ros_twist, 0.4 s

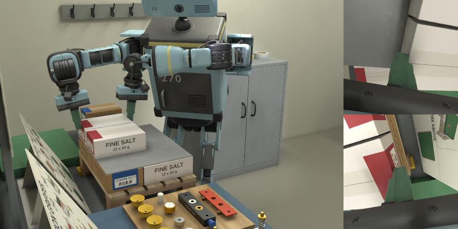R 606 -257 985, -6 12 -99, 63 -77 -13, 0. L 474 -110 985, 9 -10 -99, 63 -77 13, 0. Base. Camera 1767 434 1453, -91 -27 -31, -28 96 -1

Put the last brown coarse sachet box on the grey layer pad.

right_twist: {linear: {x: 0.010, y: -0.006, z: 0.106}, angular: {x: -0.01, y: 0.02, z: 0.07}}
right_gripper: {position: 0.000}
left_twist: {linear: {x: -0.038, y: 0.024, z: 0.105}, angular: {x: -0.01, y: 0.01, z: 0.08}}
left_gripper: {position: 0.000}
cmd_vel: {linear: {x: 0.000, y: 0.000}, angular: {z: 0.000}}
